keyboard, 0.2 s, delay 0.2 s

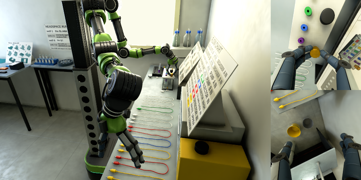R -66 434 381, 13 95 -29, 86 -26 -45, 126, tips 0 -75 146, 12 74 147, -12 74 147. L 301 602 1424, 0 100 0, 100 0 2, 18, tips 0 18 145, 12 -17 146, -12 -17 146. Base. Camera 757, -2 47 88, 100 3 0

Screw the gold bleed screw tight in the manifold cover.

L> q1 z3 thumb 0 21 7 index 0 -16 5 middle 0 -16 5
